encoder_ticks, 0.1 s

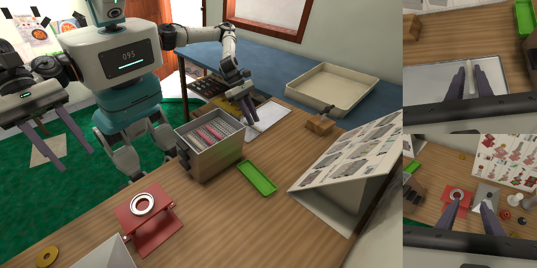R joints 62 72 -22 131 -100 98 42, 449 -315 271, 66 7 -74, 10 -99 0, 52. L joints 72 74 -83 124 -133 60 58, 518 310 46, 63 -3 -77, -5 -100 0, 25. Torso joints 266. Base. Camera 858 -307 600, -54 49 -68, 69 72 -3
2758,2869,1799,3538,911,3159,2530,52,2869,2892,1099,3461,538,2726,2712,25,266,0,0,2048

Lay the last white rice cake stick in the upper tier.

2754,2872,1800,3539,909,3155,2530,52,2859,2888,1070,3453,500,2698,2729,25,268,0,0,2048
